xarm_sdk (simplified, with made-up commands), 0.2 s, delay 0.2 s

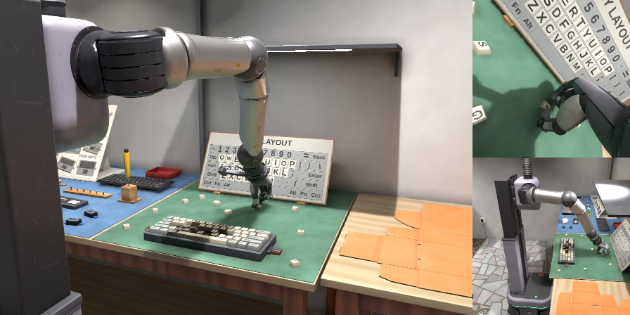R 589 -185 8, 0 0 -100, 100 -2 0, 13, tips 14 21 90, 14 57 92, 5 37 62, -8 34 56. Base. Camera -497 -587 421, 89 39 -22, 40 -92 -1
arm.set_servo_cartesian([589.0, -185.0, 8.4, -180.0, 0.1, 89.0])
arm.set_gripper_position(136)
arm.move_thumb(13.7, 21.4, 90.3)
arm.move_index(14.2, 56.8, 91.9)
arm.move_middle(5.3, 36.9, 62.1)
arm.move_ring(-8.1, 33.7, 55.7)
base.move(0.0, 0.0, 0.0)

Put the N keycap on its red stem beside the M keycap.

arm.set_servo_cartesian([589.2, -184.9, -2.2, -180.0, 0.1, 88.9])
arm.set_gripper_position(56)
arm.move_thumb(14.7, 26.4, 90.3)
arm.move_index(15.2, 51.8, 91.9)
arm.move_middle(5.2, 37.0, 61.7)
arm.move_ring(-8.0, 33.7, 55.8)
base.move(0.0, 0.2, 0.0)
